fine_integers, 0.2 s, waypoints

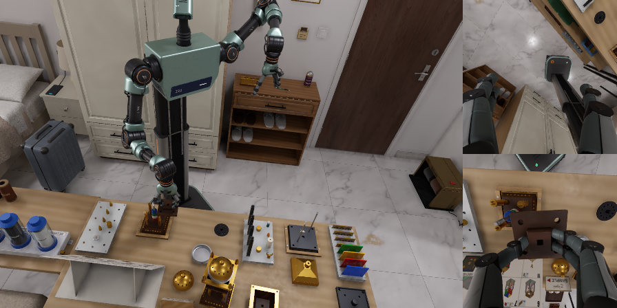R 439 -313 210, 0 0 -100, 57 82 0, 35, tips 0 -26 145, 12 26 147, -12 26 147. L 314 327 581, 0 0 -100, 0 -100 0, 126, tips 0 75 145, 12 -74 147, -12 -74 147. Base. Camera 1280 -697 1377, -56 49 -67, 59 80 9
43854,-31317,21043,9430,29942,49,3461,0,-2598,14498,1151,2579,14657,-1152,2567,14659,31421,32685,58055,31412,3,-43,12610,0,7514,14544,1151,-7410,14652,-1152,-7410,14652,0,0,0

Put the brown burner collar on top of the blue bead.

41007,-33645,23136,10061,29739,22,1973,0,-1055,13972,1152,1300,14342,-1151,1179,14263,31405,32645,58069,31424,0,-17,12610,0,7515,14544,1152,-7410,14652,-1151,-7410,14652,-4,-6,-1
